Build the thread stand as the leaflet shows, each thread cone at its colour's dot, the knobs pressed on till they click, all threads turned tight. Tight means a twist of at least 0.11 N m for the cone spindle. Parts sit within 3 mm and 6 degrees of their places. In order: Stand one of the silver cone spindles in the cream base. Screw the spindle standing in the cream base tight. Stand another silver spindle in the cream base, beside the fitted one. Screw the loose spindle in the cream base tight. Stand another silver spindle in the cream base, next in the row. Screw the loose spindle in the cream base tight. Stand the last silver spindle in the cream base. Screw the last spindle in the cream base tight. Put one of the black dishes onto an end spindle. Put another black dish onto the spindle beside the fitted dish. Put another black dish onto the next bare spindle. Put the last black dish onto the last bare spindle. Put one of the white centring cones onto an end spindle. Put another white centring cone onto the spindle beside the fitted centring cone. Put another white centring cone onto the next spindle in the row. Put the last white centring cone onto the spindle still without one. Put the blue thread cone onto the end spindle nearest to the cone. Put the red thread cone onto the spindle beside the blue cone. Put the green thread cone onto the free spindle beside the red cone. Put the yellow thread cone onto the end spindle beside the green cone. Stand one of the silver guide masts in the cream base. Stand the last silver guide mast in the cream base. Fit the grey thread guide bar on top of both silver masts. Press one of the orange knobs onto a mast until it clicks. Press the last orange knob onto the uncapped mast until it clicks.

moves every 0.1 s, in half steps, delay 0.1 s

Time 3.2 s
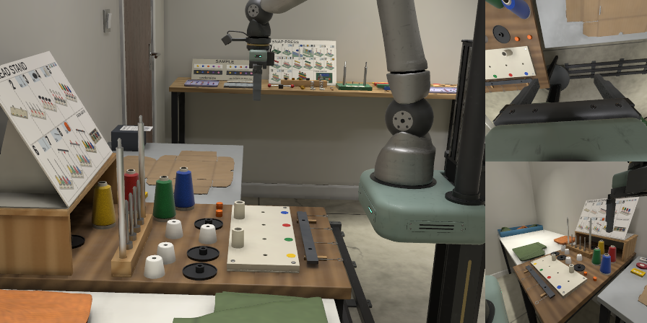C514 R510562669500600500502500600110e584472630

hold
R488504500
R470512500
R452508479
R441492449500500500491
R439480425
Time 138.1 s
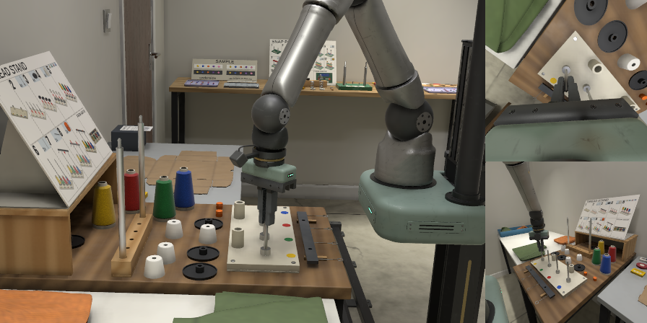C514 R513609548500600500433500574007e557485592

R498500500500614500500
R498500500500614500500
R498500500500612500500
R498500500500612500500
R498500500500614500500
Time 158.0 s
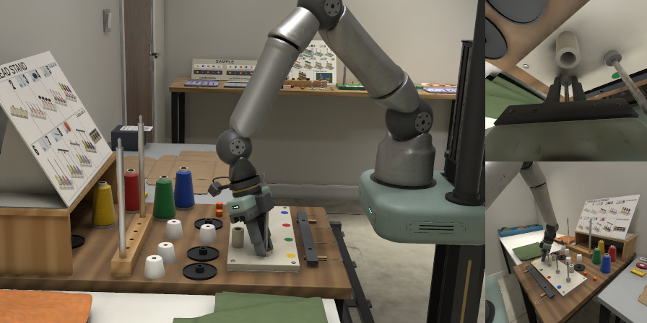C514 R513626548530593480555500584021e540499591

R500500500500510500500
hold
R500500500500502500500
hold
hold
R500500500500502500513
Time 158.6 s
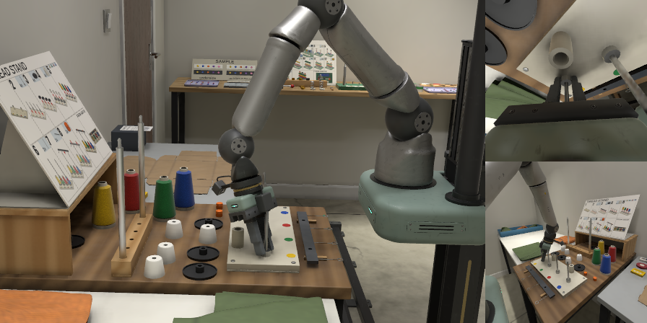C514 R513626548529593478561500579020e541498591

hold
hold
hold
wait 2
R500476500
R500448500
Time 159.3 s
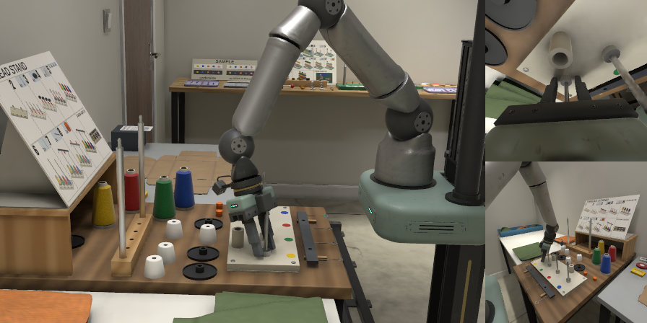C514 R513626548528593478562500579033e541498591

R500424500
R498410502
R496402506
R490404514
R471422540500498500500
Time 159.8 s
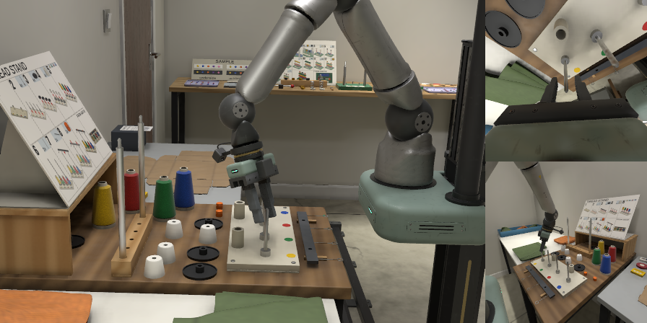C514 R513608548528593478562500579033e552488596

R451444567
R441470581
R439490587
R437504589502498500500
R437512589
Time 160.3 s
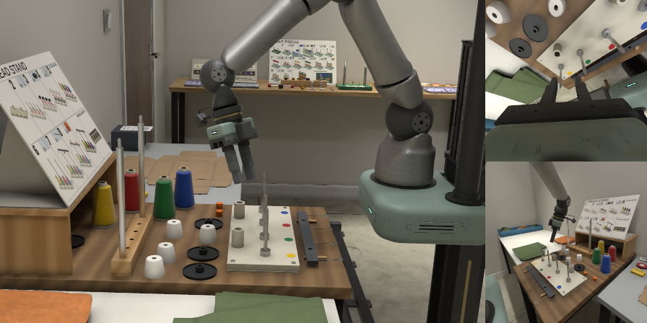C514 R500591566528593478561500579033e553485604

R439524585
R441532585500498502500
R445540583
R449550579
R457566569502500500500
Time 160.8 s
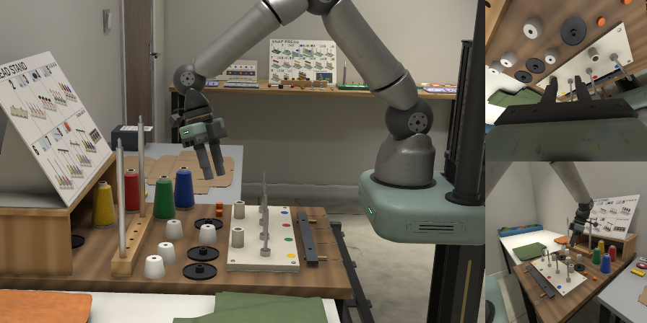C514 R483598590528594479560500580033e541493611

R467576556
R486568532
R500550510
R504526498500498502500
hold
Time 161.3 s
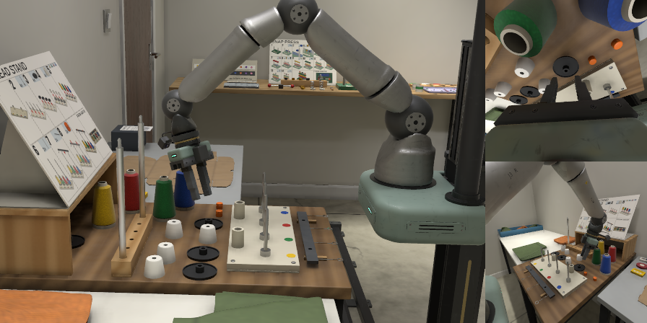C514 R476616603528594479560500580033e530504616

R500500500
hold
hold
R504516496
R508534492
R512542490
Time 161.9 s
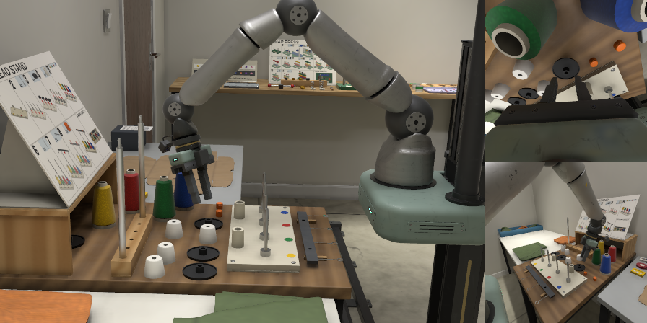C514 R477618602528594480559500581033e529504616

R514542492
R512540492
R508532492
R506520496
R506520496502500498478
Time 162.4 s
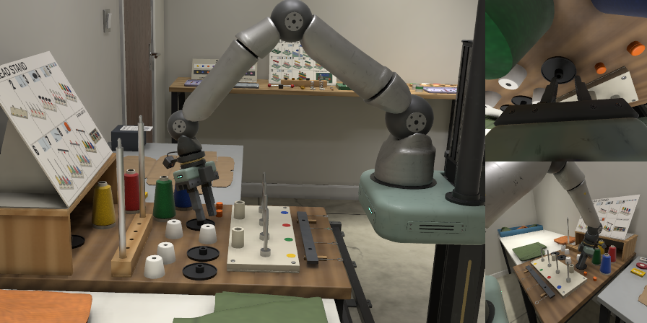C514 R479627600527594479559501581033e527508615

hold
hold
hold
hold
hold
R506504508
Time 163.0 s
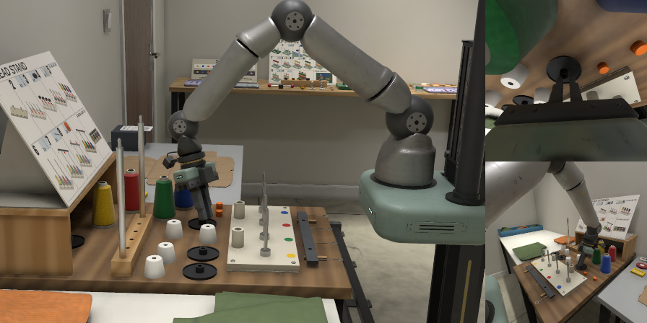C514 R479627599526594479559502581012e527507615

R500488510502498496500
R496470510502480498500
R496458506500458498512
R496460502500438498500
R494466500500422500509
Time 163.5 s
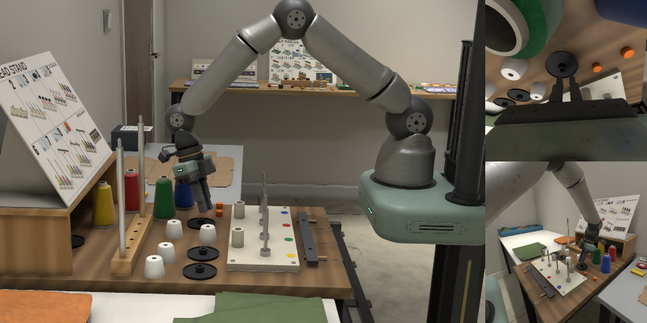C514 R479622601530594484545500589023e528506614

R490472496500414500500
R486478492502414500500
R480490486502416500500
R478500484500422500500
R482508488500440500500
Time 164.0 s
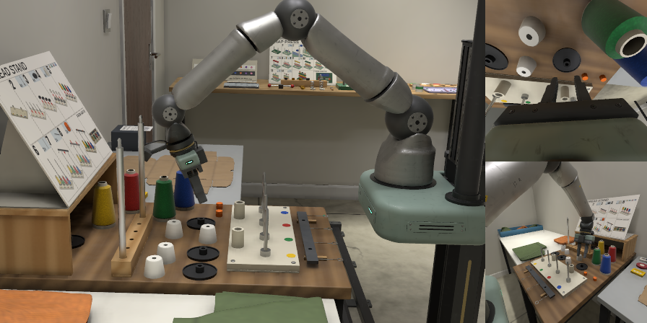C514 R476615600533594508475500597032e528507609

R488512492500460500503
R494510496500480500500
hold
R500500500
hold
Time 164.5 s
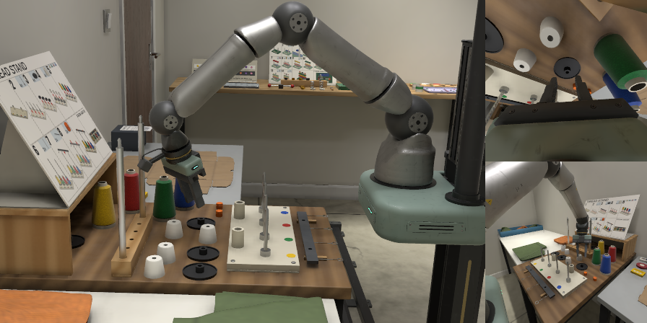C514 R472617597527594521438500579035e527509606

R500500500500500500500
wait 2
R502516506
R506534510
R508544512
R512544510
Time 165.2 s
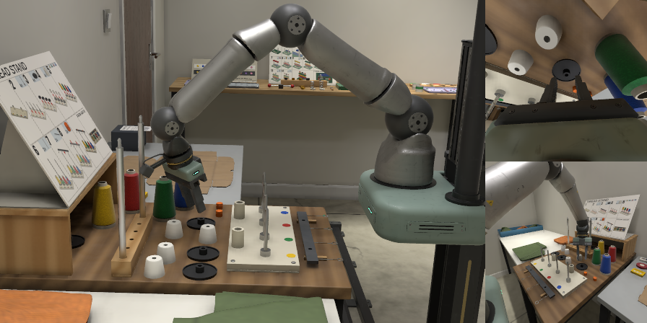C514 R473622599527594521438500579035e526510606

R512540510
R508532508
R506518504
hold
hold
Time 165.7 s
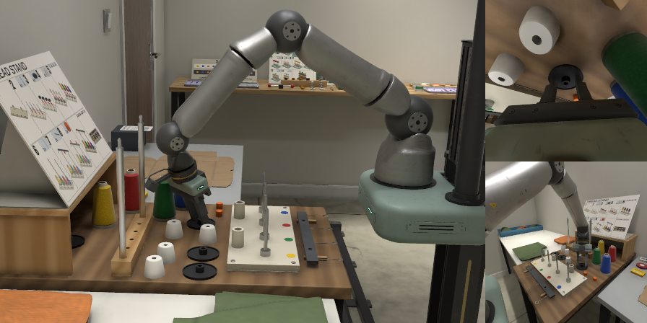C514 R476630601527594521438500579035e524513607

R500500498500500500476
hold
R500500500
hold
R500500500500500500493
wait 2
R502480500
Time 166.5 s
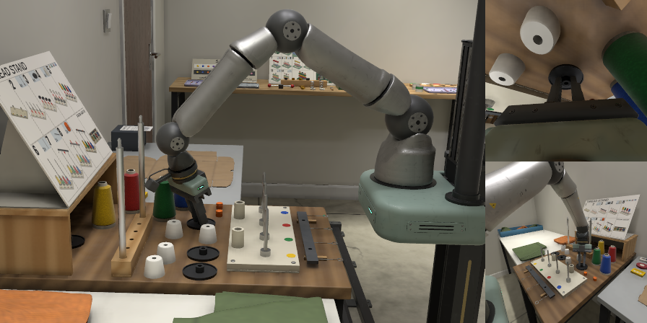C514 R476630600527594521438500579017e524513607

R506458502
R524436508500502500500
R540426515500504500500
R552422519500504500500
R560428519500504498500
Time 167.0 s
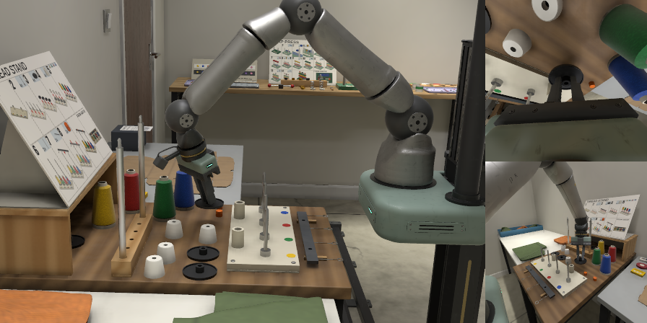C514 R482615603527594521440500580017e531503609

R566432521500506498500
R570436523
R572440525500504498500
R576446525502506498500
R578462527
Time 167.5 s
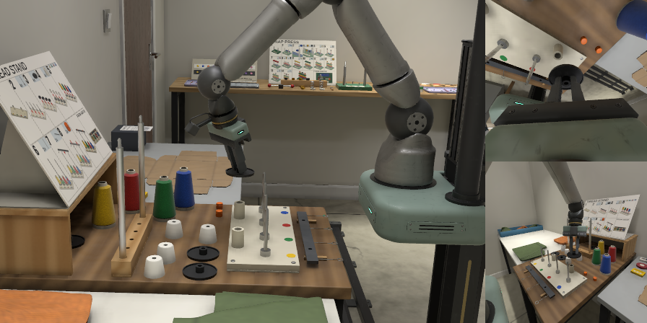C514 R501597609528594519443500582017e551485613

R576480527500504500500
R550506517
R520524506
R504522502
hold
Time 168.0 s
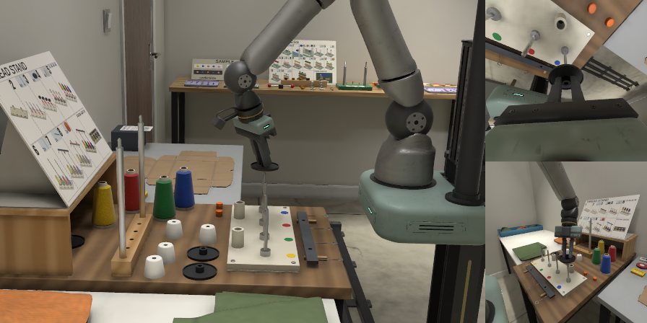C514 R514595613529594519445500584017e563479615

hold
hold
hold
hold
R498512500
R498524500
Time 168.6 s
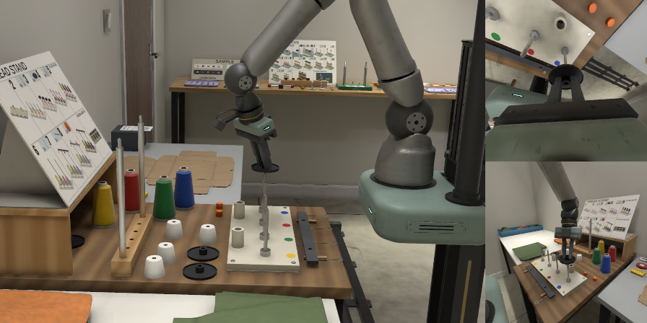C514 R515596614529594519445500584017e562479615

R500530500
R500536500
R500550500
R500566500
R502570500
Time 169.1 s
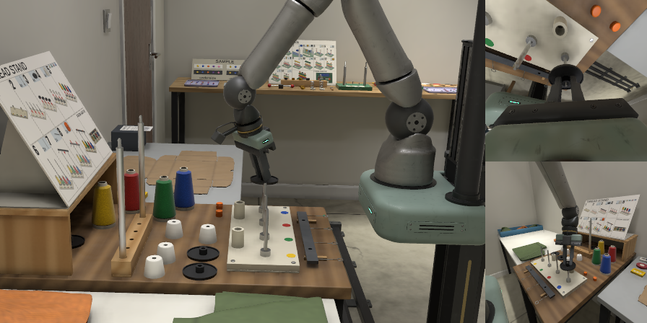C514 R514606614529594519445500584017e555482615

R502568500
R500552500
R500534500
R500516500
hold
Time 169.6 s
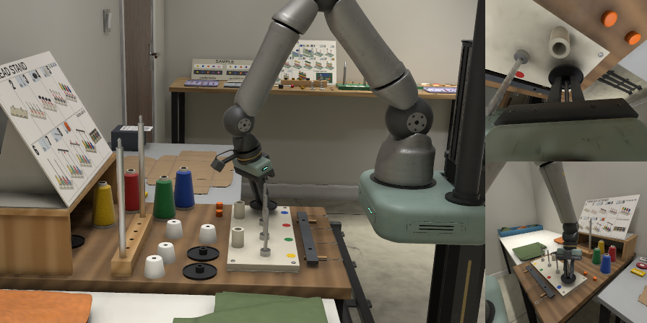C514 R514622614529594519445500584017e544490613

hold
R500500500500500500513
hold
hold
R500500500
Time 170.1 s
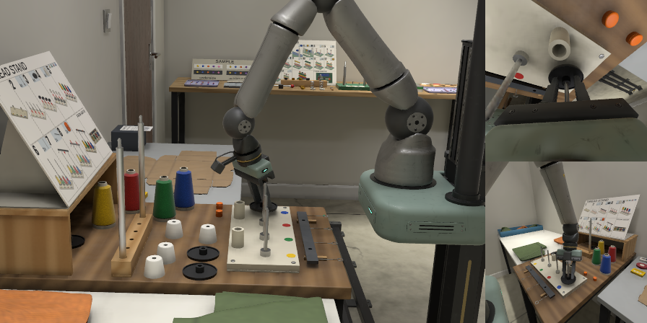C514 R515622614529594519445500584030e544490613

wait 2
R500476500
R500448500
R500424500
R500410500
R498400498
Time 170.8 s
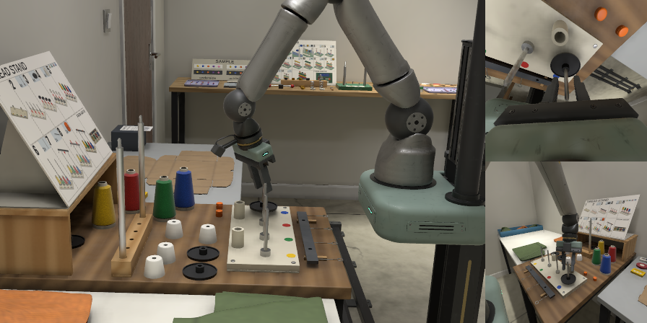C514 R514609614529594519445500584030e551485614

R494398492500502500500
R484404476
R473414458500504498500
R457440435
R447470419500504500500
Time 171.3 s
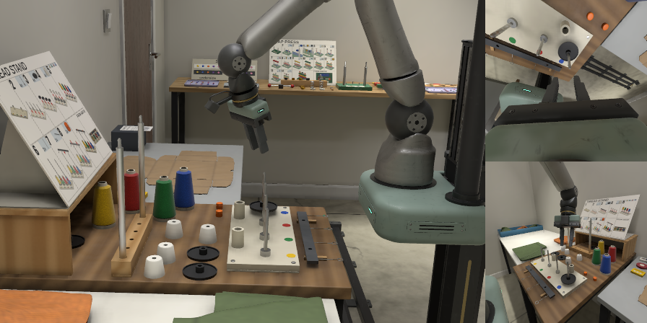C514 R510583607529594518447500585030e566477614

R441502411500504500500
R441524413500504500504
R443540417500504500500
R447548419500504500500
R449556421500504500500
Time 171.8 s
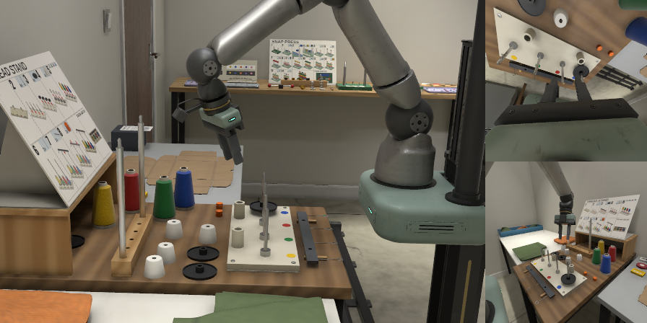C514 R494587583530594517450500587034e551486606

R451560423500504500500
R451564425498504502500
R453568429498504502500
R457572433
R461572439500502502500
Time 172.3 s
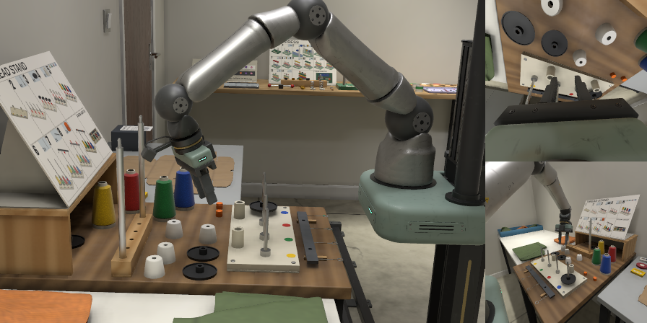C514 R481605562531594516454500589034e533505594

R473562456
R484546474498502500500
R492524488
hold
R500500500500500502500
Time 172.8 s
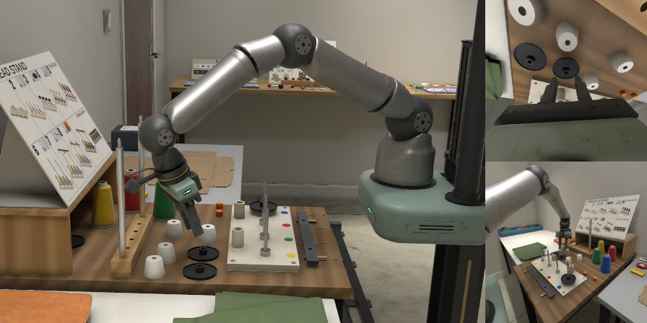C514 R475617553531594515455500589034e526520586

hold
hold
hold
R506516502
R512532506
R514542508
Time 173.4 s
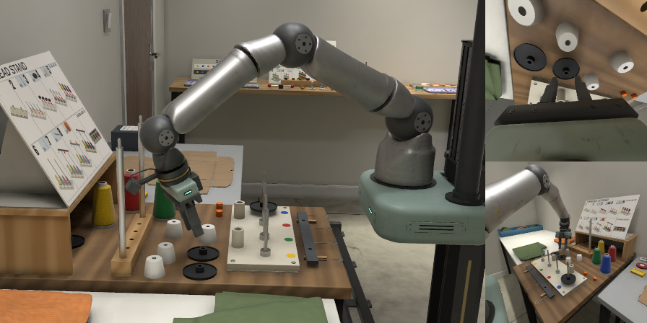C514 R476618554530594515455500589034e526520586

R514544508
R512540506
R510532504
R506516502
R502504502
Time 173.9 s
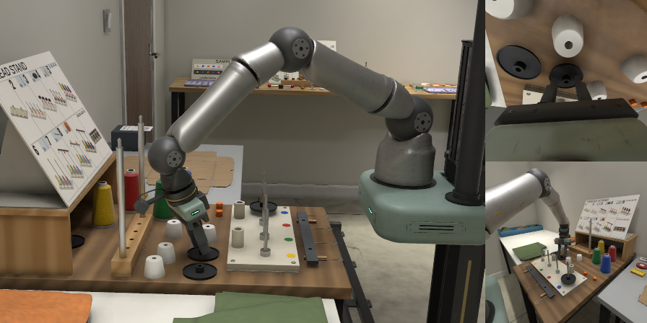C514 R479629555531594515455500589034e524522586

hold
hold
R500500500500500500477
hold
hold
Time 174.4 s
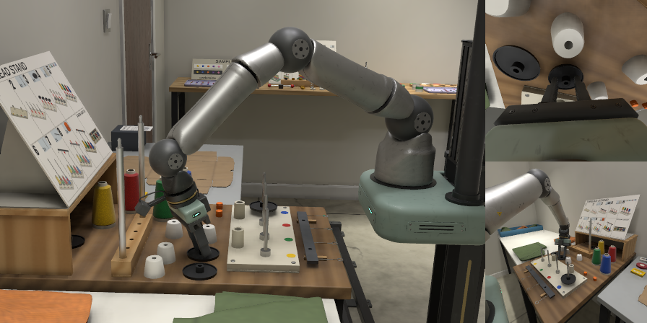C514 R480630556530594515455500589016e524522586

hold
R500500500500500500494
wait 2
R500480500
R504456502
R512434512
R522424524
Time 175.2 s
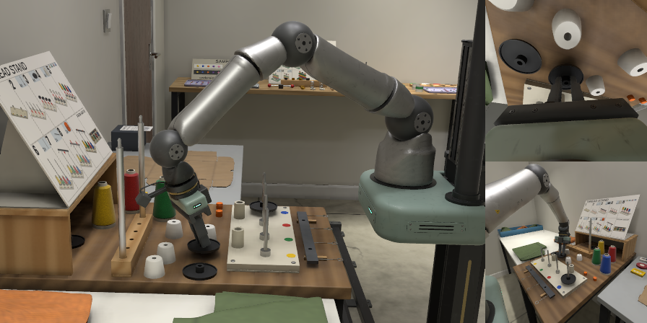C514 R480623556530594515455500589016e526519587

R533422535500502498500
R543426543
R547432549500502500500
R551438553500504500500
R555446557
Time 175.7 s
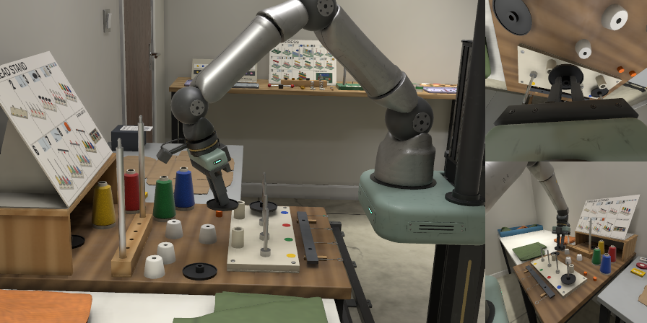C514 R491603568530594514456500590016e538500595

R557452561502502498500
R559460561
R561468563500502498500
R561484563
R557502559500502500500
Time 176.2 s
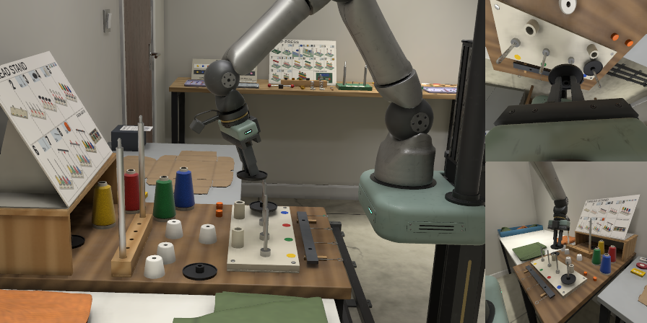C514 R508592585531594514458500591016e554484605

R535520539
R514530516
R502522504
hold
hold
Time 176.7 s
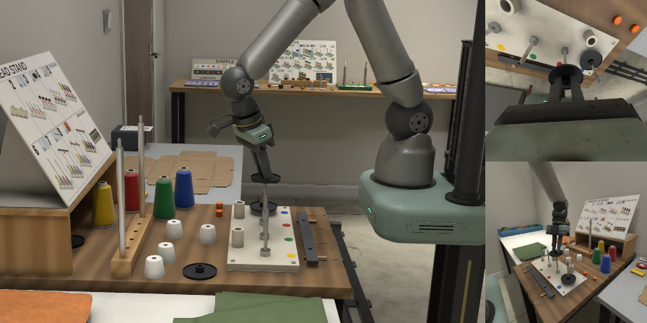C514 R514596592531594514459500591016e559481609

hold
R500512500
R500524500
R500530500
R500534500
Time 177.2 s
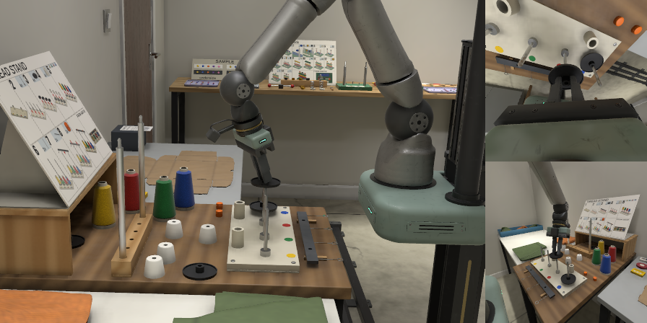C514 R514600592531594514459500591016e557482608

R500550500
R502566500
R502572500
R502568500
R502552500
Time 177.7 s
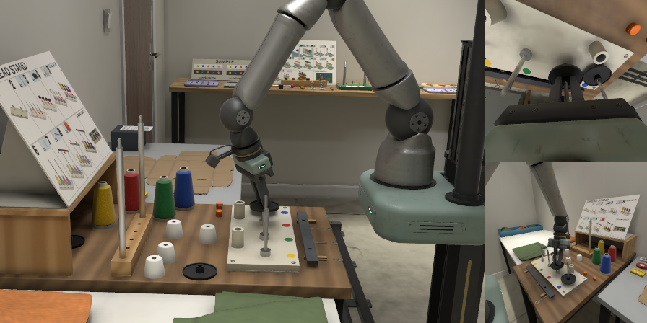C514 R514616592531594514459500591016e548488606

R502534500
R502518500
hold
hold
R502500502500500500514
hold
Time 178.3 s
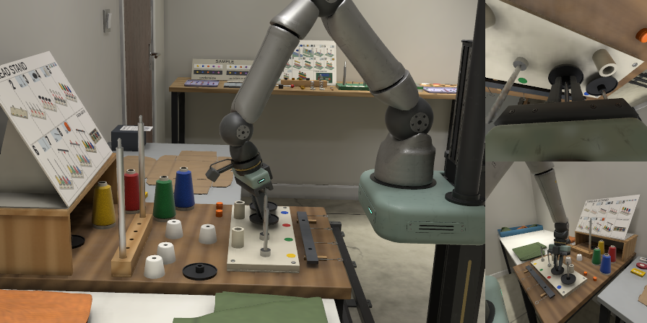C514 R514622592531594514459500591016e543492604

R500500500
hold
hold
hold
R500476500
R500448500
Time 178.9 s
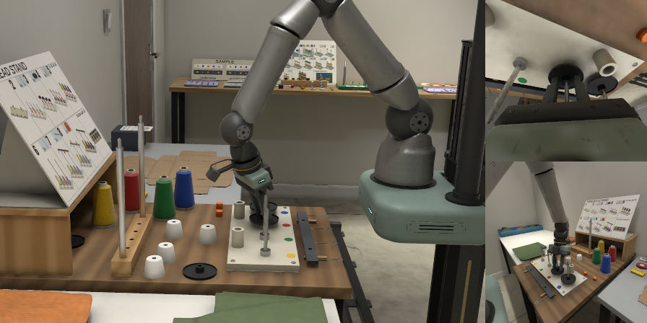C514 R514622592531594514459500591030e543492604

R500424500
R498410500
R498400496
R494398490
R482402476
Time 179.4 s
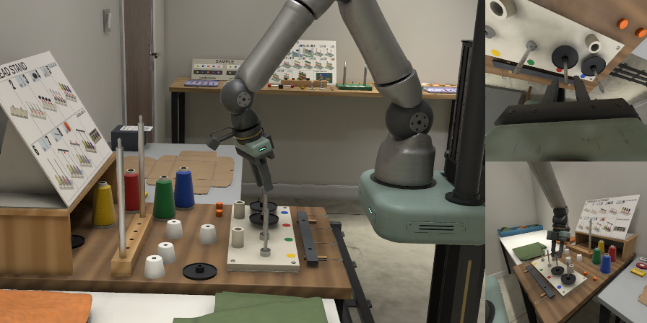C514 R514601591530594514459500591030e556482608

R473414460500498498500
R457440437
R445472419
R441504411502498500500
R441524413500498500503
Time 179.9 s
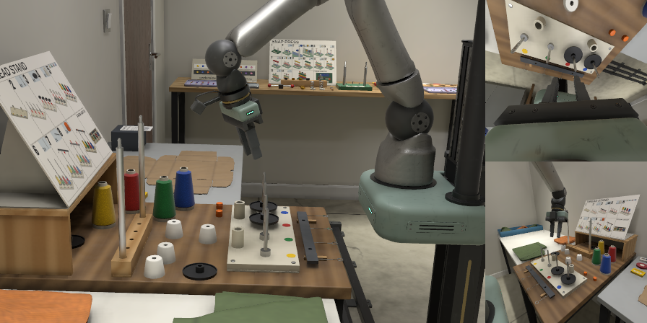C514 R505581578531594514458500591030e557482605

R443540415500498500500
R445550417
R449556419
R451560423498498500500
R451566425
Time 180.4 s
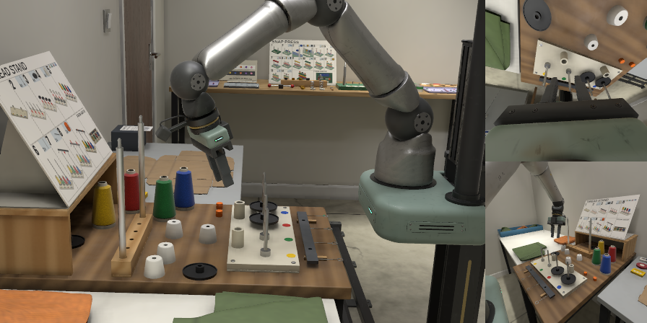C514 R490592554531594515457500590033e540499591

R453570427
R455574431500498502500
R459574439
R473564456
R484546474
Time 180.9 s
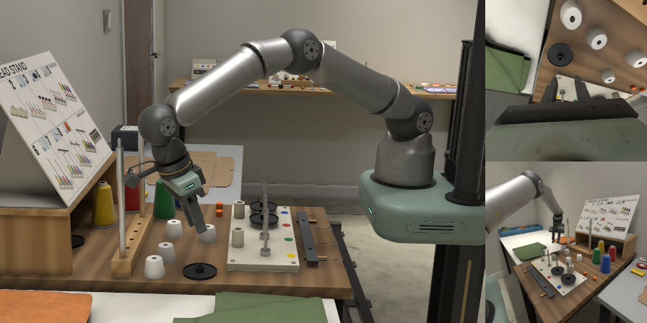C514 R477610535531594516455500589033e527525577

R492524488
R498510496
R500502500
hold
hold
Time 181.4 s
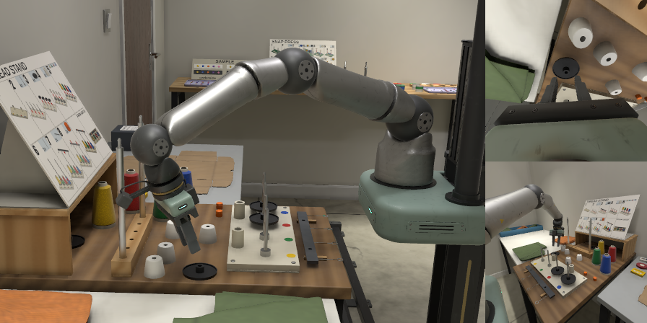C514 R475617532531594516455500589033e525532574

R506516502
R512532504
R514542506
R514544508
R512540508
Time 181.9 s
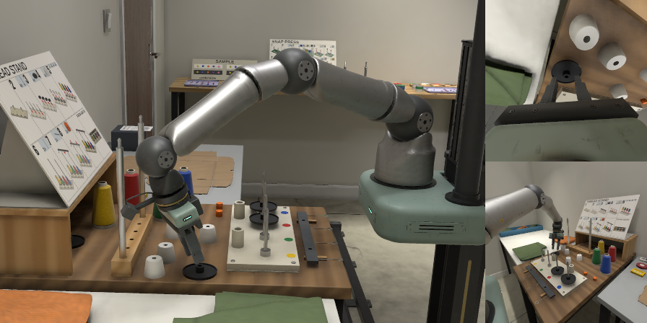C514 R478624533531594516455500589033e525533574

R510532506
R506518502
hold
hold
R500500500500500500478
hold
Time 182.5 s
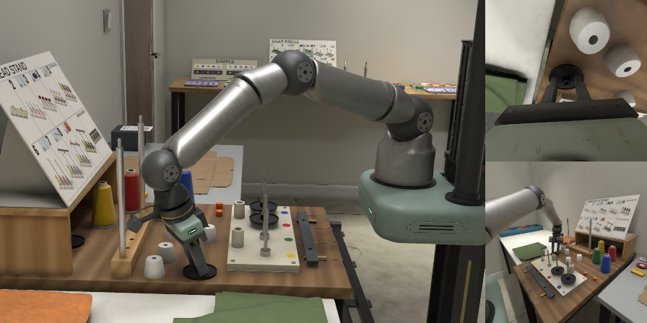C514 R479630534531594515455500589033e525533574

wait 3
R500500500500500500494
hold
hold
R504478506
R512456514
R528438528
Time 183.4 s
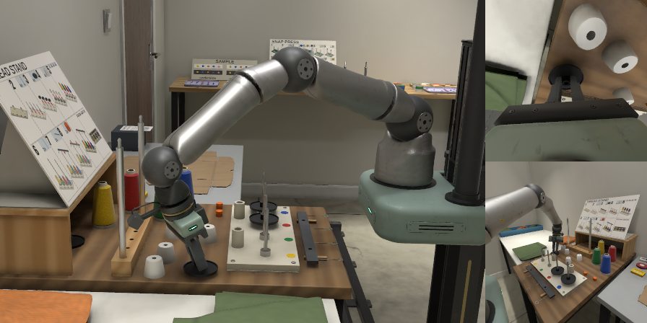C514 R480627534530594515455500589016e525532574

R543432545500498500500
R553428555
R555432557
R555436557500498498500
R557436559
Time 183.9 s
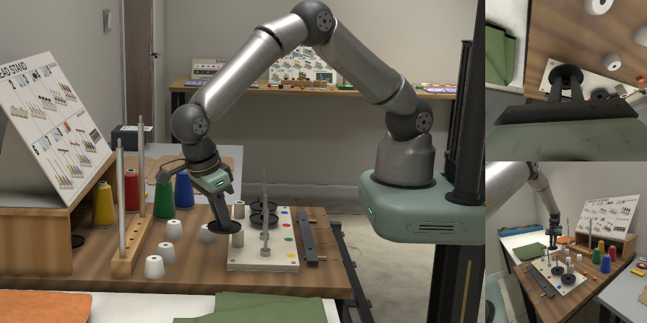C514 R493608548530594515454500589016e535507585

R559438561502498498500
R561444563
R563456565500498498500
R561470563
R541500543
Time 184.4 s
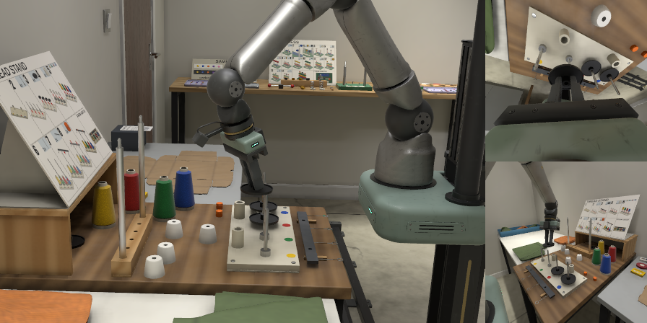C514 R510594565530594516452500588016e551488597

R520524520
R504522506
R502506502
hold
hold
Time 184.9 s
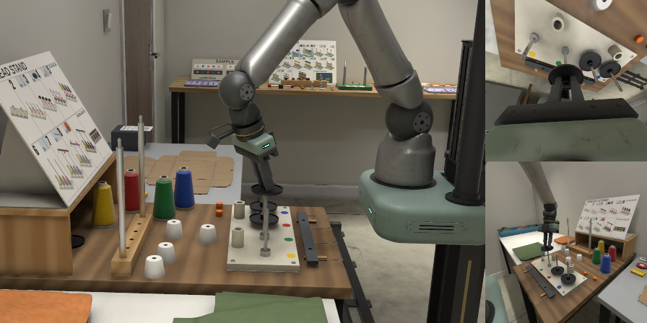C514 R514596570530594516452500588016e555485600

R498512500
R500524500
R500530500
R500534500
R500552500
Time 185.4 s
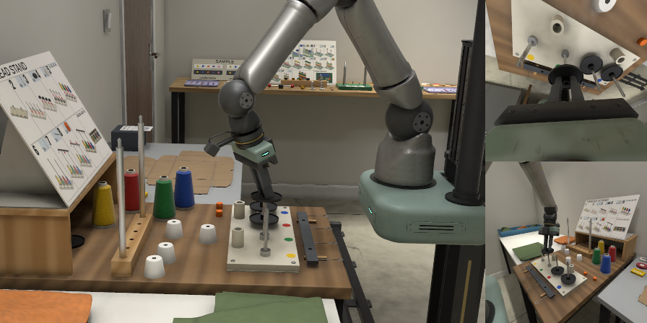C514 R514602570530594516452500588016e553486599

R502566500
R502570500
R502568500
R502554500
R502534500
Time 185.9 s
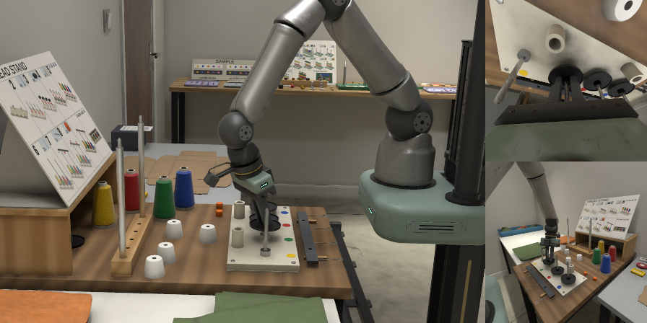C514 R514619570530594516452500588016e544494595

R502516500
R502506500500500500500
hold
hold
R502500500500500500514
hold
